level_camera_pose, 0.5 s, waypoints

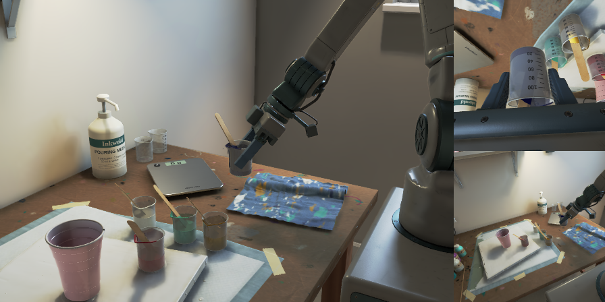R 29 400 999, -61 79 -5, 6 -1 -100, 52. Camera 562, 0 36 93, 100 0 0
R507600500439579495506499400052

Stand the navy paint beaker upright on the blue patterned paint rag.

R528614518440579512478499402050
